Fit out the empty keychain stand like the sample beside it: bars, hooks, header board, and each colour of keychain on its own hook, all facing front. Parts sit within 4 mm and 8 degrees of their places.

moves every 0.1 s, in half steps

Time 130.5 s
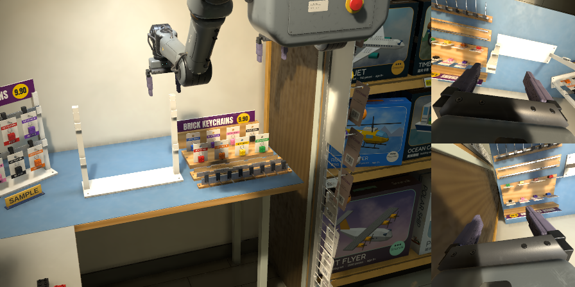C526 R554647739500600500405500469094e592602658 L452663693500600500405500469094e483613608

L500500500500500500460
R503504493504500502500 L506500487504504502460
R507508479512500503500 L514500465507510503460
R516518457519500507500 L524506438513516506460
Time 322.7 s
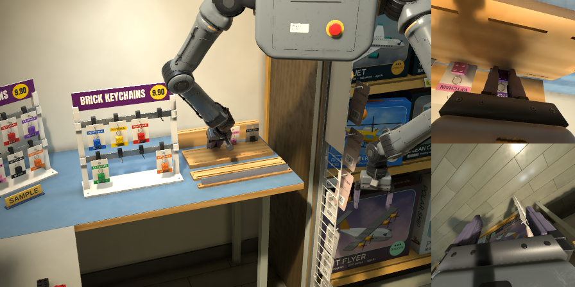C526 R632744623500600500401500516094e659626564 L496742745481580557405500469023e466636661

L495452476
L494454455e450468479
L493460429e448464473
L491464413e451464466
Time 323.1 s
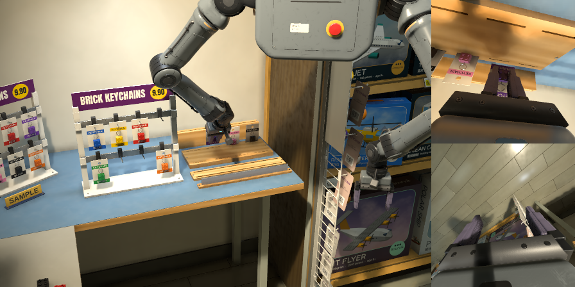C526 R632744623500600500401500516094e659626564 L495732735481580557405500469023e456629657

L491468403e455464466
L491468403e461464469
L490466404
L490468404
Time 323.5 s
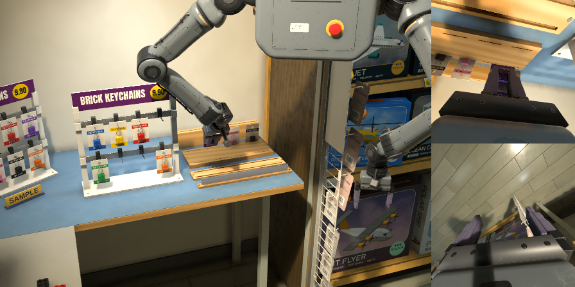C526 R632744623500600500401500516094e659626564 L493724714482580557405500469023e447621650

L490468404
L490468404
L490468404
L485466405
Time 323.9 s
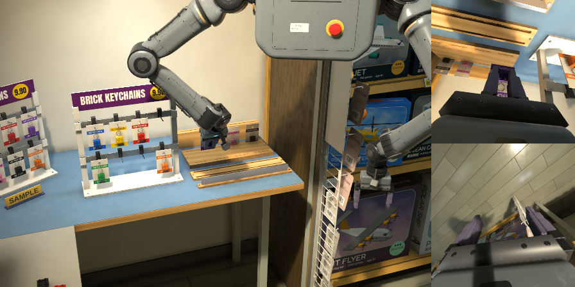C526 R632744623500600500401500516094e659626564 L491717693482580557405500469023e442616643

L473464411e481474477
L457460420e475462486
L437458437
L422458450
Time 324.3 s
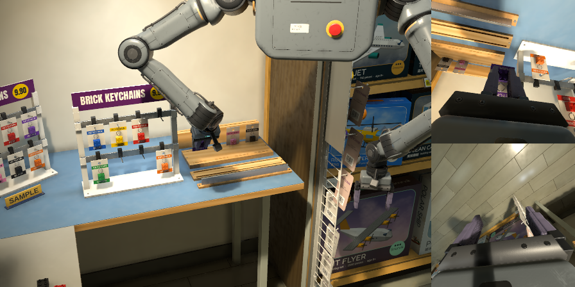C526 R632744623500600500401500516094e659626564 L482708675481580557405500469023e436606639

L414460463
L413460472
L413464479
L419472487
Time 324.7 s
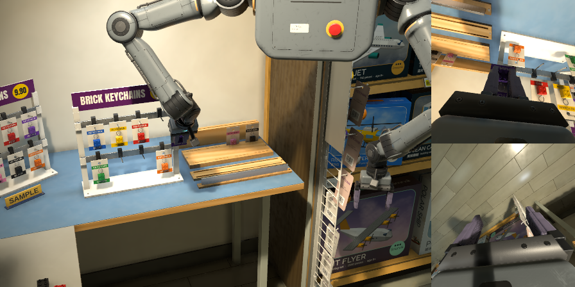C526 R632744623500600500401500516094e659626564 L463699668481580557405500469023e429588644

L436486500
L456496507500498500500
L479500505
L492500503
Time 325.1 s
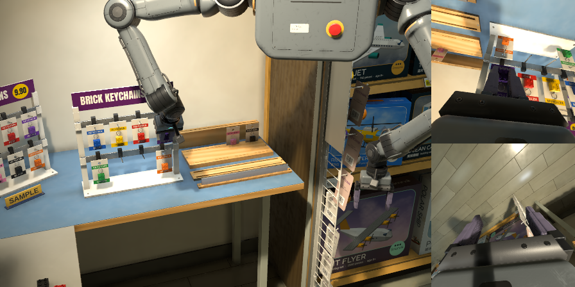C526 R632744623500600500401500516094e659626564 L453697669481580557405500468023e428581648

hold
hold
L498500511
L495500521
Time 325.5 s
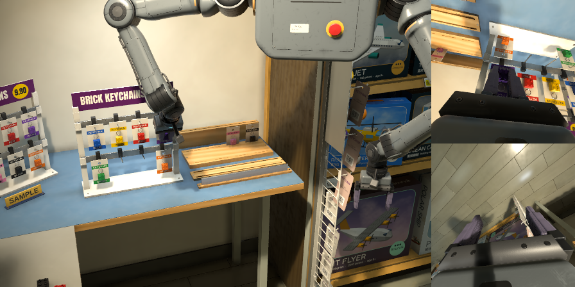C526 R632744623500600500401500516094e659626564 L452697669481580557405500468023e428580648

L493500525
L493502525
L492504523
L492502523
